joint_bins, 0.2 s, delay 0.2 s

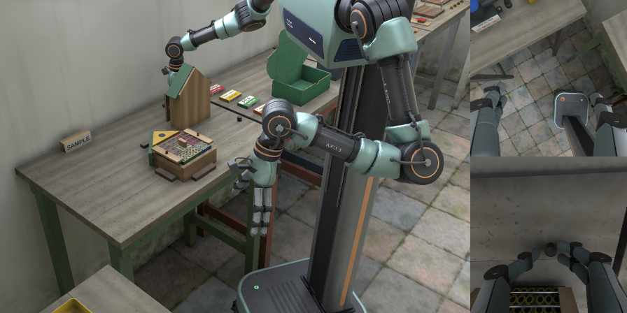R joints -5 48 58 55 -65 122, 324 -616 875, 0 1 -100, -85 -53 0, 26, tips 0 -22 146, 12 21 146, -12 21 146. L joints -12 34 132 30 -99 112, 386 311 1080, 25 0 -97, 0 -100 0, 126, tips 0 75 145, 12 -74 147, -12 -74 147. Torso joints 926. Base. Camera 716 1097 1801, -29 -77 -56, -94 33 3

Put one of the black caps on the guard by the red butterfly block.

128 128 128 128 128 128 19 128 130 128 128 131 128 128 130 128 128 128 128 128 128 128 255 128 128 128 128 128 128 128 128 128 128 128 128 128
